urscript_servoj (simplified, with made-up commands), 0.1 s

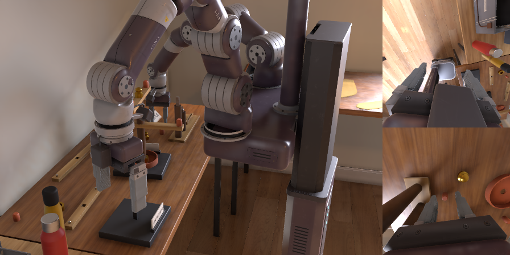R joints 17 60 39 41 0 40 54, 530 -333 70, 0 0 -100, 95 32 0, 44. L joints 79 20 7 101 0 52 -8, 139 572 371, 0 0 -100, 95 -32 0, 94. Torso joints 775. Base. Camera -275 1185 856, 36 -83 -43, -92 -40 -1
right: servoj([0.2997, 1.0525, 0.6733, 0.7104, 0.0044, 0.7055, 0.9403])
right: rq_move(136)
left: servoj([1.3710, 0.3420, 0.1243, 1.7632, 0.0034, 0.9133, -0.1323])
left: rq_move(0)
set_torso([0.775])
set_base([0.000, 0.000, 0.0000])

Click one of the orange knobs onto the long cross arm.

right: servoj([0.3382, 1.1366, 0.6344, 0.6585, 0.0001, 0.7030, 0.9637])
left: servoj([1.3701, 0.3432, 0.1245, 1.7624, 0.0026, 0.9126, -0.1309])
set_base([0.000, 0.000, 0.0001])
